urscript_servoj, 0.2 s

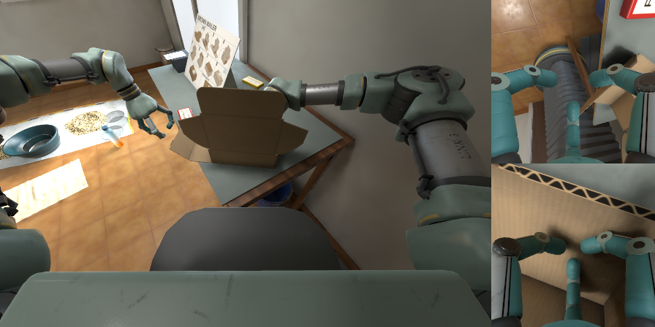R joints 95 23 -106 97 -109 73 -16, 519 -31 17, 9 23 -97, -35 -90 -25, 21, tips 0 -18 133, 17 9 133, -16 10 133. L joints 107 43 -124 71 -78 87 -45, 557 307 62, -10 -29 -95, 81 -58 9, 42, tips 0 29 133, 25 -14 133, -25 -14 132. Torso joints 289. Base. Head 0 54. Camera 98 1 495, 59 0 -81, 0 -100 0
servoj([1.6534, 0.4090, -1.8424, 1.6980, -1.9032, 1.2664, -0.2713]) # right
rq_move(217) # right
set_thumb([0.000, -0.018, 0.133]) # right
set_index([0.017, 0.009, 0.133]) # right
set_middle([-0.016, 0.010, 0.133]) # right
servoj([1.8598, 0.7560, -2.1575, 1.2471, -1.3554, 1.5227, -0.7930]) # left
rq_move(180) # left
set_thumb([0.000, 0.029, 0.133]) # left
set_index([0.025, -0.014, 0.133]) # left
set_middle([-0.025, -0.014, 0.132]) # left
set_torso([0.289])
set_base([0.000, 0.000, 0.0000])
set_head([-0.0035, 0.9374])

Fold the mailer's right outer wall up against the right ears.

servoj([1.6387, 0.4098, -1.8465, 1.6979, -1.9110, 1.2556, -0.2617]) # right
rq_move(202) # right
set_index([0.018, 0.015, 0.136]) # right
set_middle([-0.023, 0.012, 0.138]) # right
servoj([1.7904, 0.7511, -2.1404, 1.2647, -1.3557, 1.4418, -0.7395]) # left
set_middle([-0.025, -0.015, 0.132]) # left
set_base([0.000, 0.000, 0.0001])
set_head([-0.0064, 0.9361])
